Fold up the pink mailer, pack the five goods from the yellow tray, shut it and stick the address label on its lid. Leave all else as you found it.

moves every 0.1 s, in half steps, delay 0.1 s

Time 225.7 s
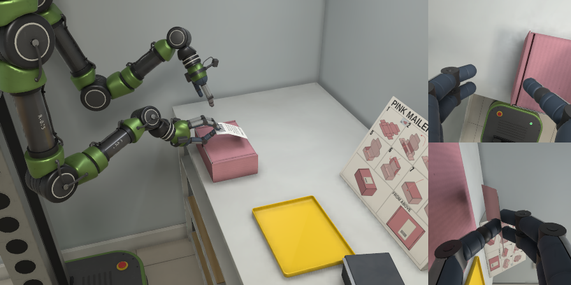C533 R492690564596507528506400502000t500495645i512508646m488508646e387671479 L485681605523594525540514409055t500537645i512465647m488464647e390667594

R497498501
hold
hold
hold
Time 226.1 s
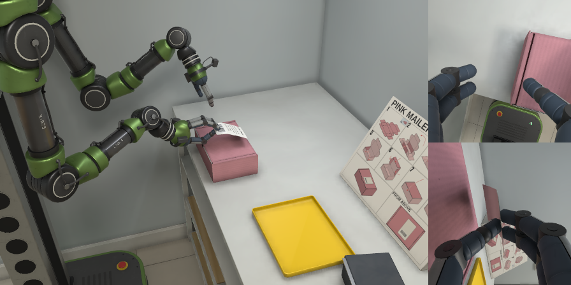C533 R491690564595507529507400502000t500495645i512508646m488508646e387671479 L485681605523594525540514409055t500537645i512465647m488464647e390667594

hold
R499498497
Rt500510495m500490495
hold
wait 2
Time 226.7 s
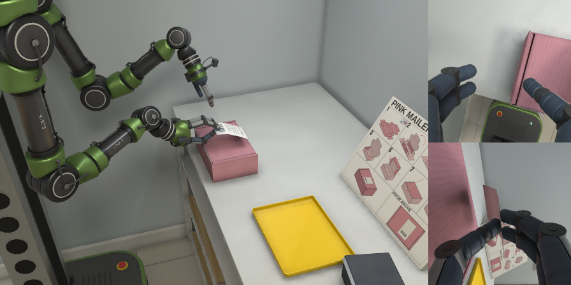C533 R492690564595507529507400502000t500495645i512508646m488507646e387671479 L485681605523594525540514409055t500537645i512465647m488464647e390667594

R497510498498500503500 L518504467494500506500t500495500i500505500m500505500
R494520499498498508500 L540508435488502512500
R492528498495498516500 L557512408482502517500t500495500i500505500m500505500
R495530497494498522500 L563514398481502519500t500495500i500505500m500505500
